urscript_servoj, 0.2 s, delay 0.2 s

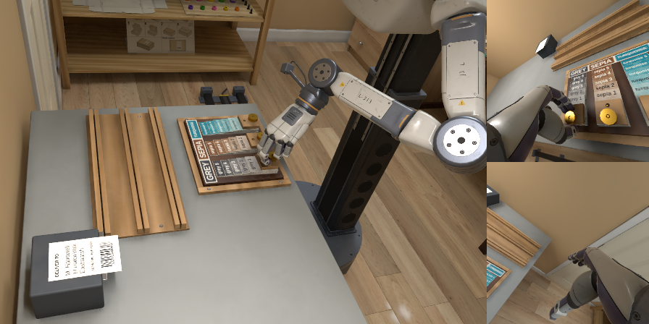R joints 92 41 -79 120 -118 92 -104, 520 -115 358, 0 0 -100, 100 0 0, 96, tips 15 -12 123, 21 106 124, 4 106 125, -13 107 122, -28 104 102. L joints 16 54 -61 130 1 -89 93, 381 234 48, 0 0 -100, -90 -44 0, 32, tips 15 -23 125, 24 -70 126, 6 -70 125, -10 -40 66, -22 -39 60. Torso joints 806. Camera 799 936 731, -33 -67 -67, -94 29 17
servoj([1.6115, 0.7226, -1.3788, 2.0927, -2.0668, 1.5996, -1.8229]) # right
rq_move(0) # right
set_thumb([0.015, -0.012, 0.123]) # right
set_index([0.021, 0.106, 0.124]) # right
set_middle([0.004, 0.106, 0.125]) # right
set_ring([-0.013, 0.107, 0.122]) # right
set_little([-0.028, 0.104, 0.102]) # right
servoj([0.2839, 0.9354, -1.0649, 2.2617, 0.0235, -1.5498, 1.6317]) # left
rq_move(171) # left
set_thumb([0.015, -0.023, 0.125]) # left
set_index([0.024, -0.070, 0.126]) # left
set_middle([0.006, -0.070, 0.125]) # left
set_ring([-0.010, -0.040, 0.066]) # left
set_little([-0.022, -0.039, 0.060]) # left
set_torso([0.806])

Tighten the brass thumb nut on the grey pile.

servoj([0.2839, 0.9365, -1.0670, 2.2594, 0.0228, -1.5439, 1.6283]) # left
rq_move(179) # left
set_thumb([0.015, -0.026, 0.125]) # left
set_index([0.024, -0.067, 0.126]) # left
set_middle([0.006, -0.068, 0.125]) # left
set_little([-0.021, -0.039, 0.060]) # left
